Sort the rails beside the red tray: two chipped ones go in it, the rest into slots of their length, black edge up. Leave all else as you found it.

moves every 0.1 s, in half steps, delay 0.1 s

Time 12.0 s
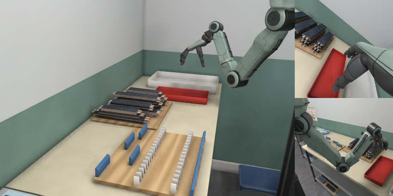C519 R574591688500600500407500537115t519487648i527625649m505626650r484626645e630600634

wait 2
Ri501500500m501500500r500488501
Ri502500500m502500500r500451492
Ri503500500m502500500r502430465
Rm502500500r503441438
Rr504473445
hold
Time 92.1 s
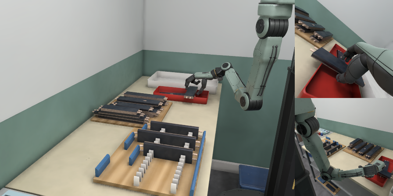C519 R579638694458590513414456527059t519517649i530595650m508595650r487548580e643624603

R518514494513500538500t500504500i500495500m500495500
R512516495512500536500t500503500i500496500m500496500
R507516498509500531500i500498500m500499500
R498512501506500524500t500508498i500496499m500495499r500500498
R489510503506500518500t500502500i500499500m500499500r499500500
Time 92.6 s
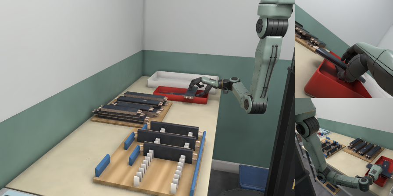C519 R582641694431569521434428521044t520524649i530588650m508587650r487548580e645625594

R486506505504500509500t500504500i500497500m500498500r500500499
R489498503t500498501i500501501m500502501r500500501
R491478502t500498500
R496458501i500501500
R496452501
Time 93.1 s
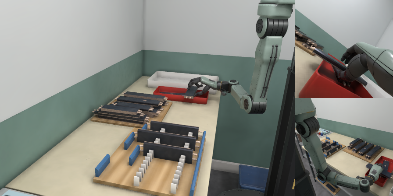C519 R578638695427565523438424519042t519526649i530587650m508587650r487548579e645625595

R491454502
R485460504499500498500
R478468507498500491500t500501500
R476480506496502474500
R477492503495506460500t500502500
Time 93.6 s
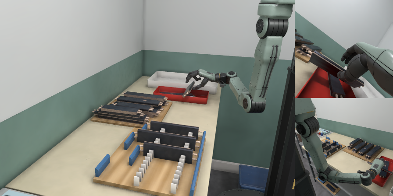C519 R575628696431569522434428520043t519525649i530587650m508587650r487548580e645625597

R479496503495506453500t500501500
R478498505493506451500
R476500506494506449500
R474502506494504447500
R471502507495502443500
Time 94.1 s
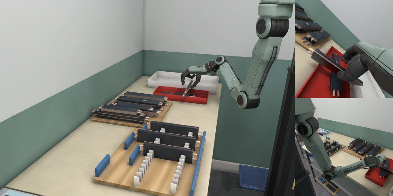C519 R570628697471594520410467528042t519526649i530587650m508587650r487548580e640623607

R472504506497502446500
R478502505496502464500
R489500503496502483500
R498498501499500494500
hold
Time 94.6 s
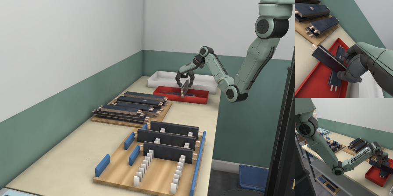C519 R566629698505599516405500530042t519526649i530587650m508587650r487548580e628617620

hold
hold
hold
hold
hold
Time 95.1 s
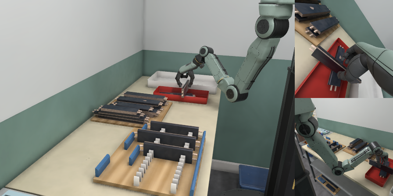C519 R566629698505598517405500530042t519526649i530587650m508587650r487548580e627617620

hold
hold
hold
hold
R507500498t500502500i500497500m500497500
R514500495t500506500i500494500m500493500
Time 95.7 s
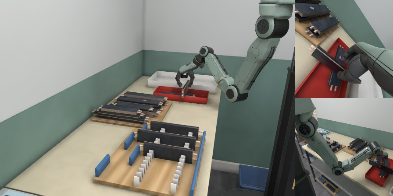C519 R566629698505598517405500530042t519526649i530587650m508587650r487548580e627617620

R511500497t500509500i500491500m500490500
Rt500511500i500490500m500489500
Rt500511500i500489500m500489500
Rt500509500i500494500m500494500
Rt500503500i500495500m500500499
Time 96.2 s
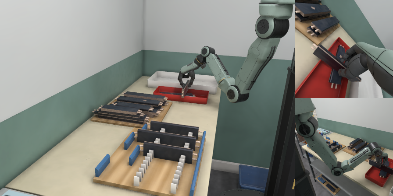C519 R568629698505598517405500530017t520538649i531574650m508574651r487548580e628618619

Rt500504498i500497499m500496498
R500500498t501514495i499492497m500490496r500500497
Rt502522492i498489496m499487495r500500496
Rm499490495
R500496500m499490496r500500497
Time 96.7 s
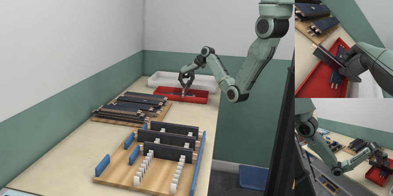C519 R568629698505598517405500530011t520540648i531570650m508570650r487548578e628618619

R500492500t502520493r500500497
R499488498500498500500r500500497
R497486489t502519494r500501497
R494486476500498500500t502518494r500501497
R489486452500494500500r500501497
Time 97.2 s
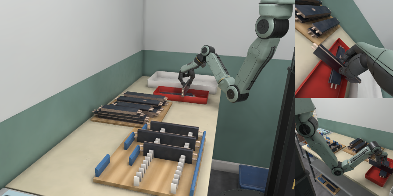C519 R568628697505598517404500529011t520541648i531571650m508570650r487548573e628618619

R485490428500490500500m500491496r500501497
R480492407498486500500t501517494i499491497
R477494391498484500500r500501498
R475494383500482500500t501517495r500502499
R474496380500480500500
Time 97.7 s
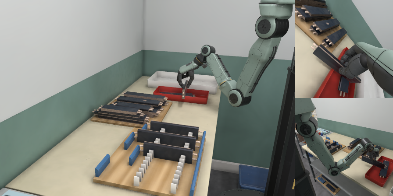C519 R562625675503598517402500519011t520540648i531570650m508570650r487550568e629621609

R472494380498478500500
R474494380498474500500
R474494380498472500500t501516495i498492497m499492497
R474494380498472500500t501515495
R474492380498472501500
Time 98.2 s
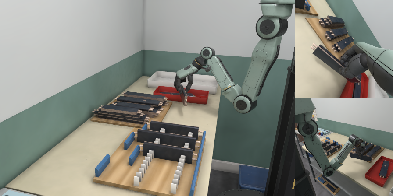C519 R556624645500598518400500499011t520540648i531570650m508570650r487552568e633624596

R474492380496470501500i499493498
R472492380498466500500
R471492382498464500500
R472492380498464501500
R474492380498462501500
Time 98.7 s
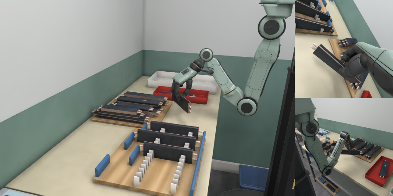C519 R547621609495598518406501467011t520540648i531571650m508570650r487552568e633624590

R474490380496460501500
R471490382496458499500t501514496m500493497
R471492382498456500500
R472492380498456501500
R472494380498454501500
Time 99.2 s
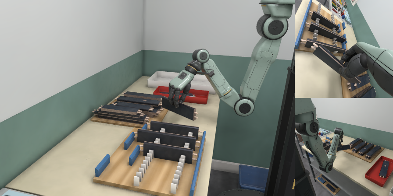C519 R540619576489598514425501434011t520540648i531571650m509570650r487552568e625623587

R471496382498452500500
R474500389496454499500
R475506401496458501500
R480512421498464501500
R487518443498474501500
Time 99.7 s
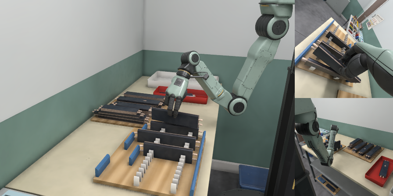C519 R532620544485599508459501409011t520540648i531570650m509570650r487552568e612619580

R491518469498486501500
R495514486498494501500
R497508497
hold
hold
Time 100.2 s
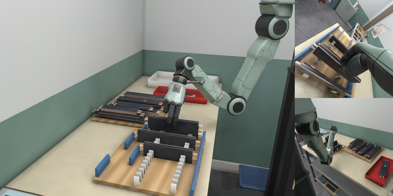C519 R530624536483598505472500404011t520540648i531570650m509570650r487552568e610619577

Rt501513496
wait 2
R500506500500498502500
R500514498500496502500
R502522499500498502500
R502530500
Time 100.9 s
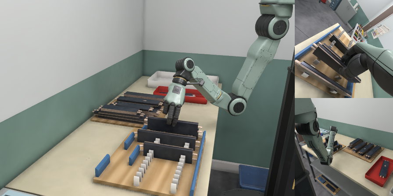C519 R530625536482598505473500404011t520540648i531570650m509570650r487552568e611619578

R500536500
R500534500
R500528500
R500520500
R502510500
